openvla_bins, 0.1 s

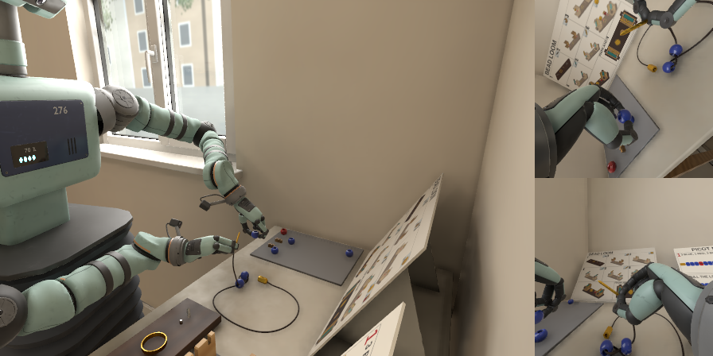R -72 167 688, 82 28 49, 57 -37 -74, 0, tips 15 31 90, 16 42 92, 6 38 53. L -31 165 821, 16 88 45, -82 -13 55, 9, tips 14 -24 91, 15 -55 92, 5 -36 56. Base. Camera 1242, 0 -96 -27

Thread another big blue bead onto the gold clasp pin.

128 128 128 128 128 128 0 128 128 128 128 128 128 128 128 128 125 123 122 118 119 130 18 128 128 128 128 128 128 128 128 128 128 128 128
